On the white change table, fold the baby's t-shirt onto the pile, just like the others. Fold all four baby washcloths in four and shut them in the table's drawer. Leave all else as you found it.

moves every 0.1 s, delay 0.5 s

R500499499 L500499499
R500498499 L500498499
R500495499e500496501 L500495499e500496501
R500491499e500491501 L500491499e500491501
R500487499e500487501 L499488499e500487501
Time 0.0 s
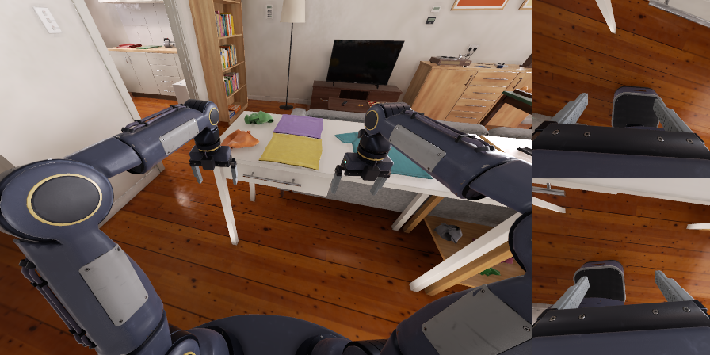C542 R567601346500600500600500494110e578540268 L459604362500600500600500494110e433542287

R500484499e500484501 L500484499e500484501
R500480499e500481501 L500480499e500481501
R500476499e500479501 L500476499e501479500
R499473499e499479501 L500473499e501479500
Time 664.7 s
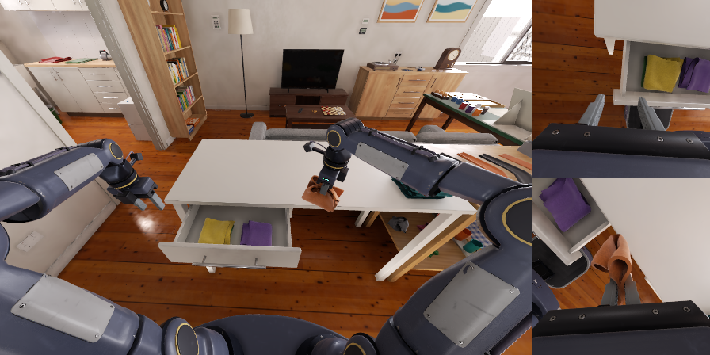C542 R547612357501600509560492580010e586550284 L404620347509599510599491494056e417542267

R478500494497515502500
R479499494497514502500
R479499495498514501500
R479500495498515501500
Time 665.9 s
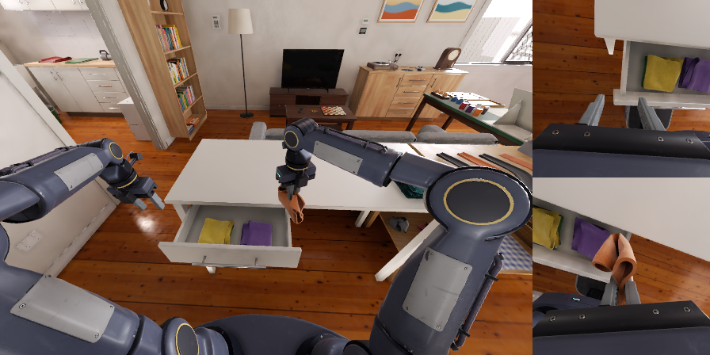C542 R520613352500600500595500531010e573550294 L404620347509599510599491494056e417542267

R485512499500513500500e491505509
R488510499500511500500e493505508
R492507499500508501500
hold
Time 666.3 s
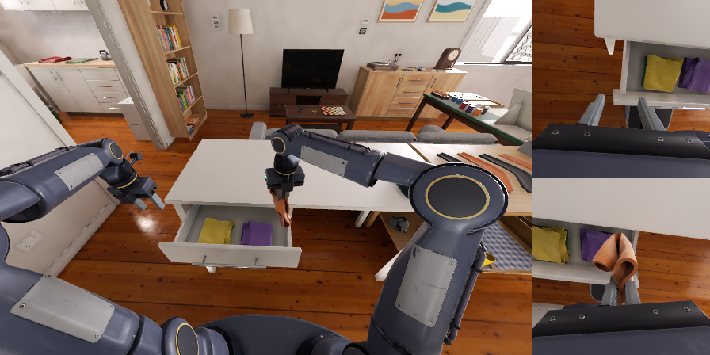C542 R512618351500600500599500510010e568551296 L404620347509599510599491494056e417542267

hold
hold
hold
hold
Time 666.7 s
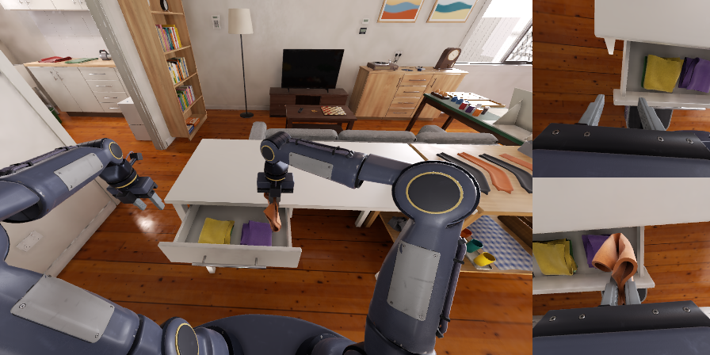C542 R506623351499600500600501494010e565552299 L404620347509599510599491494056e417542267

hold
hold
hold
hold
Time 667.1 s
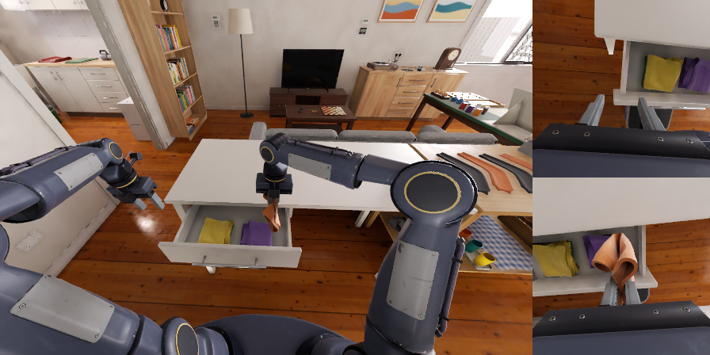C542 R506623351499600500600501494010e565552299 L404620347509599510599491494056e417542267

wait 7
R500503498501501499500
R500507498501502499500
R499510498500502499500
R499513498500502499500
R499514498500502499500
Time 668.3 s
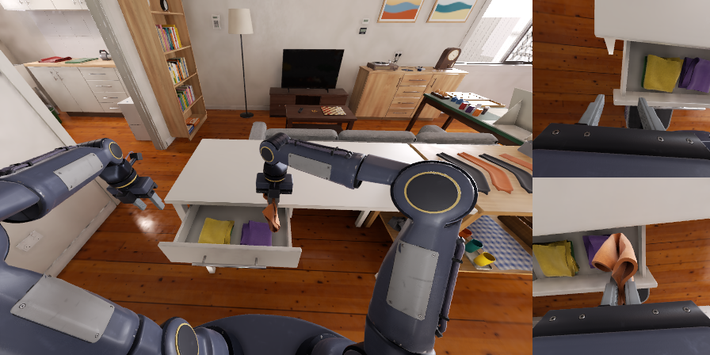C542 R506623351499600500600501494010e565552299 L404620347509599510599491494056e417542267

R499514498500503500500
R499515498500503500500
R499515499500502499500
R499514499500502499500
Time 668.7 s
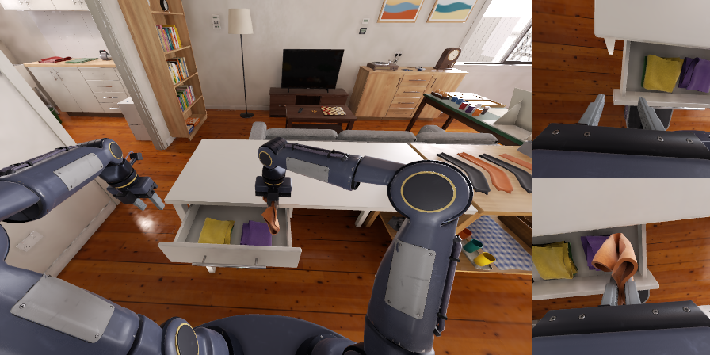C542 R506627350501600500600499493010e564553300 L404620347509599510599491494056e417542267

R499514498500503499500
R499514499
R499514499501502499500
R500515499501502498500
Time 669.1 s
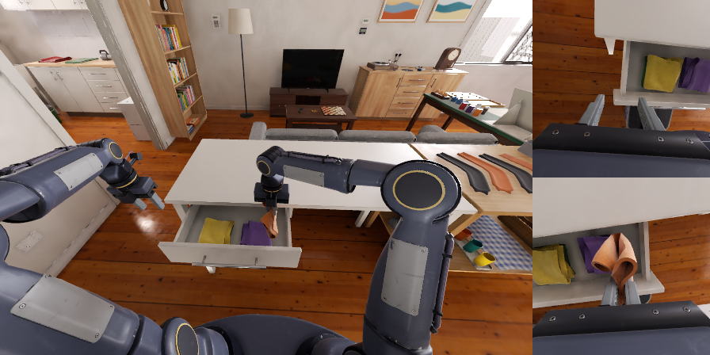C542 R505634350502600500599498490010e563554302 L404620347509599510599491494056e417542267

R500515499500502498500
R500515499500502497500
R500516499500501497500
R500516499500501497500e494508509
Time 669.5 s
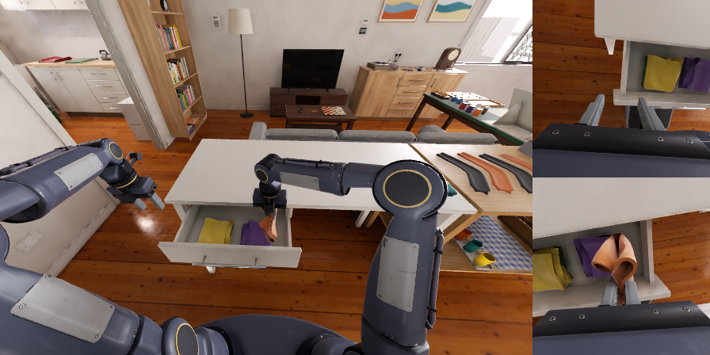C542 R504641350503600500599497487010e561556305 L404620347509599510599491494056e417542267

R500514499500501497500
R499511499500501496500
R497507499500501495500
R494504500500500494500
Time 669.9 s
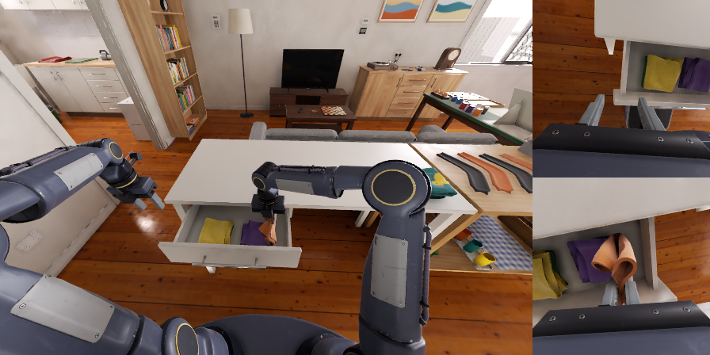C542 R504649350508600500599492486010e558558307 L404620347509599510599491494056e417542267

R489503500500499492500
R487503500500499492500
R486504500500499492500
R487504501499499493500
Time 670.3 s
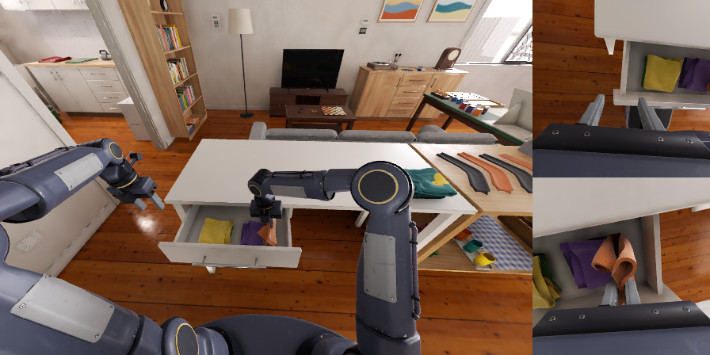C542 R502653350514599499598486485010e554561310 L404620347509599510599491494056e417542267

R488504500499499493500
R489505500499499493500
R488506500500498494500
R489506500500498494500
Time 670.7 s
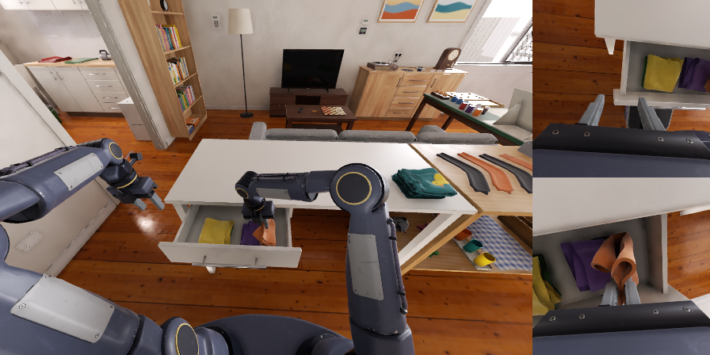C542 R497655350523597499596477487010e543564313 L404620347509599510599491494056e417542267

R489506500499498494500
R488506500499498494500
R488507500499498495500
R490508500499498495500
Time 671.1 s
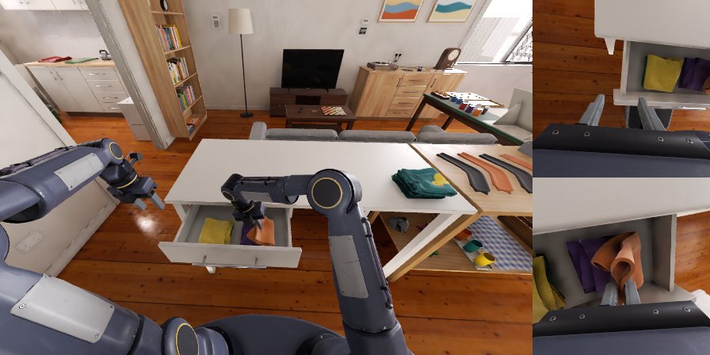C542 R492658351532595498594468489010e534569315 L405620347509599510599491494056e417542267

R494509500499498495500
R499511500500498496500
R502512500500499497500
R504511499
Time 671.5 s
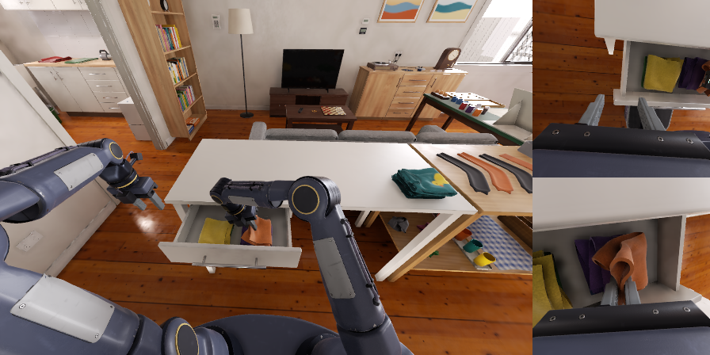C542 R486661351540592498591460492010e524575316 L405620347509599510599491494056e417542267

R505509499500500498500
hold
hold
hold
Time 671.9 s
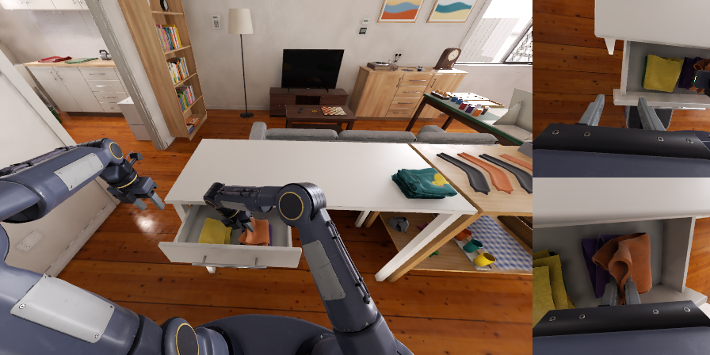C542 R485666352545590498589455495010e520580316 L405620347509599510599491494056e417542267

hold
hold
R502500499
hold
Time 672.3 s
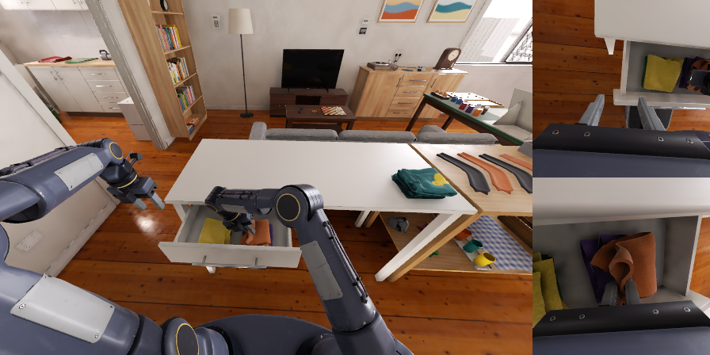C542 R486668352546589498589454494010e519581317 L405620347509599510599491494056e417542267

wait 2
R501497499500500500520
R500495499
R499494499
R497494499
R495494499
R494494499e497504501
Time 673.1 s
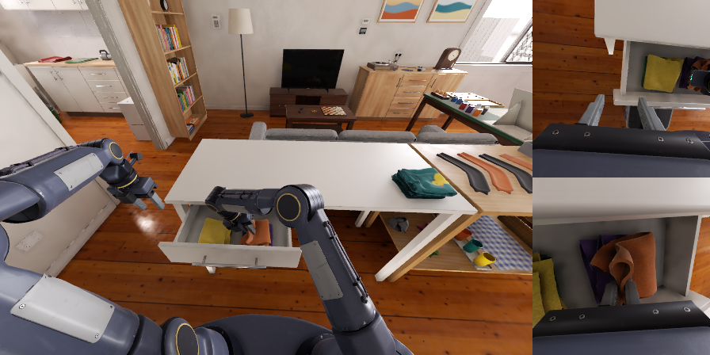C542 R486668352545589498589455494010e520580317 L405620347509599510599491494056e417542267

R492490500
R490485500
R488478500
R489476500
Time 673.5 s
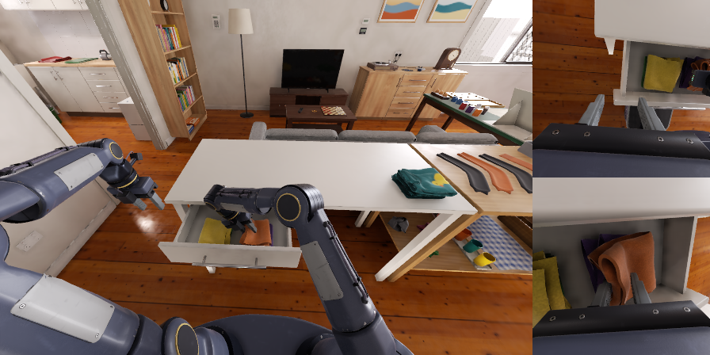C542 R484665352546589498589454494030e519580316 L405620347509599510599491494056e417542267

R494483499
hold
hold
hold
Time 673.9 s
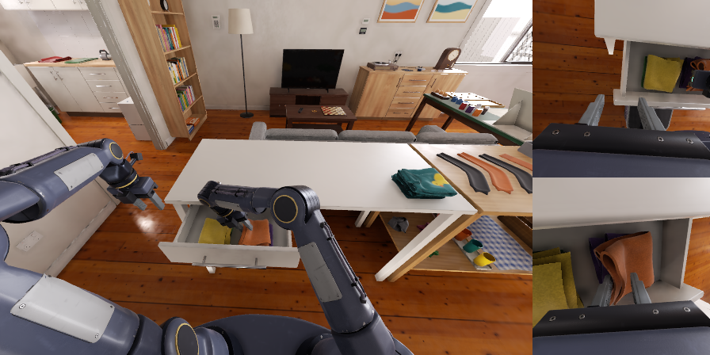C542 R479658352546589498589454494030e516580315 L405620347509599510599491494056e417542267

hold
R501498499
R500491499501500502500
R500483499502499505500
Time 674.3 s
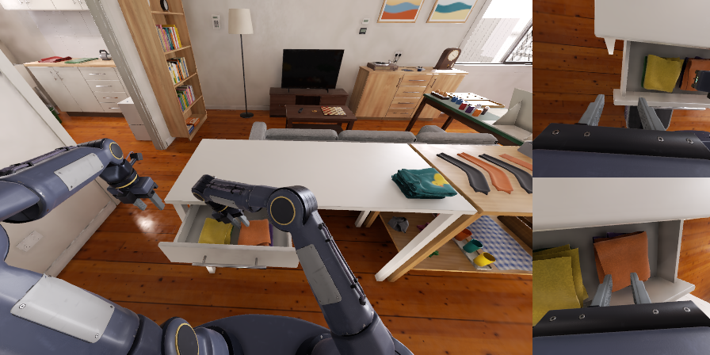C542 R478655352546589498589454494030e515580314 L405620347509599510599491494056e417542267

R501476497502499507500
R502472495503499509500
R502473493503499510500
R502476490503500510497
R503480484504500511500
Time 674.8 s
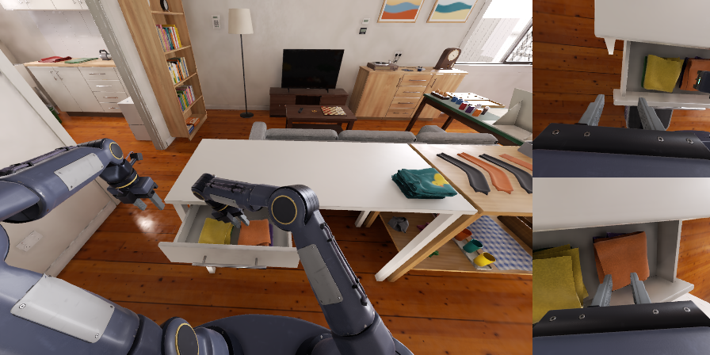C542 R478652352543590499590457494030e517576313 L405620347509599510599491494056e417542267

R504483478504499511496e532476488
R504487478503499509500
R504492481502500507500
R502496489501500504500
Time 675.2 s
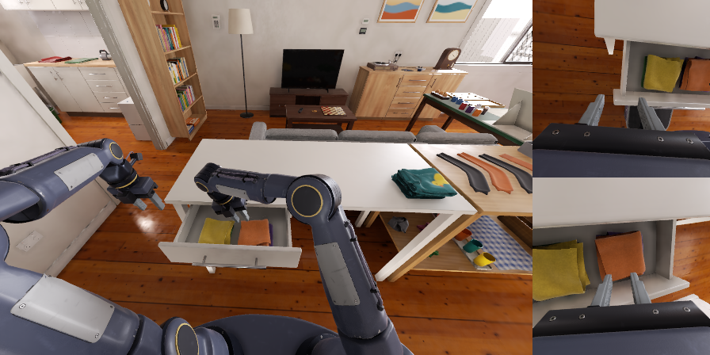C542 R478641349530595504595471494030e527565309 L405620347509599510599491494056e417542267

R501498496
hold
hold
hold
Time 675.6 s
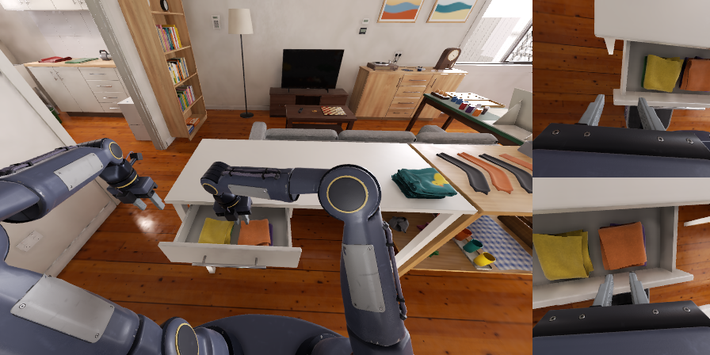C542 R479635341516598510599485494026e539556304 L405620347509599510599491494056e417542267

hold
R499500491500500502500
R497500481501500503500
R495501473501500504500
R493503468501500505500
R492504468501499506500
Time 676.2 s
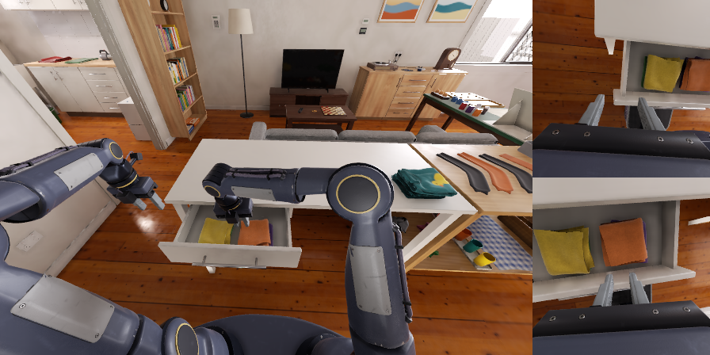C542 R479635340515598510599486494026e540555303 L405620347509599510599491494056e417542267

R493506470501499505500
R494511472501500503500
R493517472501500503500e494499498
R493524474
